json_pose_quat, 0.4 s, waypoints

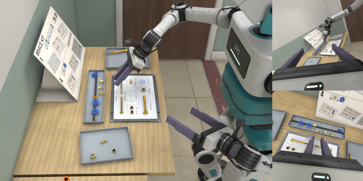R 576 -208 80, 58 4 -81, 7 -100 0, 27. L 364 163 214, 60 -80 -7, -77 -55 -33, 128. Camera 619 926 1017, -9 -75 -66, -100 10 2
{"right": {"position": [0.576, -0.208, 0.080], "rotation": [0.009, -0.951, -0.032, -0.308], "gripper": 0.027}, "left": {"position": [0.364, 0.163, 0.214], "rotation": [0.198, 0.592, -0.430, 0.652], "gripper": 0.128}}

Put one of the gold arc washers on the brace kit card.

{"right": {"position": [0.642, -0.206, 0.063], "rotation": [0.018, -0.950, -0.058, -0.307]}, "left": {"rotation": [0.199, 0.592, -0.430, 0.652]}}
